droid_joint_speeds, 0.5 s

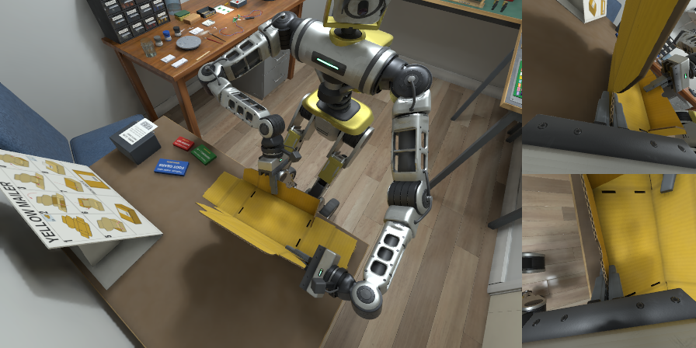R joints 73 17 -90 106 -126 66 -11, 412 83 35, 30 41 -86, 90 16 40, 3. L joints 47 36 -27 49 112 -92 113, 537 246 51, 6 -92 -38, -90 -22 39, 3. Torso joints 353. Base. Camera 724 314 691, -41 -39 -83, -70 72 1

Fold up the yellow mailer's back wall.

[-0.01, -0.14, -0.06, -0.03, -0.17, 0.20, 0.25, 1.00, -0.16, -0.04, 0.13, 0.06, 0.00, 0.09, -0.77, 1.00, 0.000, 0.000, 0.000, 0.000]
